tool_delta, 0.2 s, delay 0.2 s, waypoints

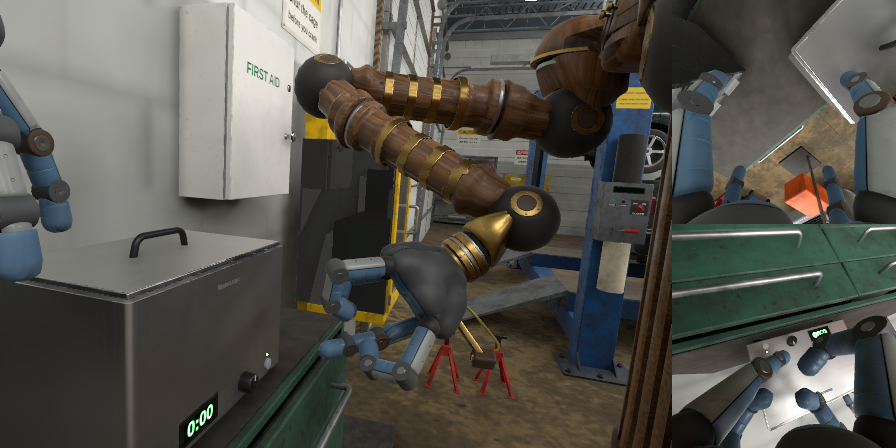R 7 214 468, -80 59 -9, -50 -75 -44, 15, tips 0 0 179, 35 0 132, 0 34 132, -34 0 132. L -271 52 240, 0 100 0, 29 0 96, 195, tips 0 110 179, 110 0 179, 0 -110 179, -110 0 179. Camera 288, 1 13 99, 100 -6 0

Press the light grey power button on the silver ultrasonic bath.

R514509473500499500499t500500500i500500500m500500501r500500500 L501501501500500500500
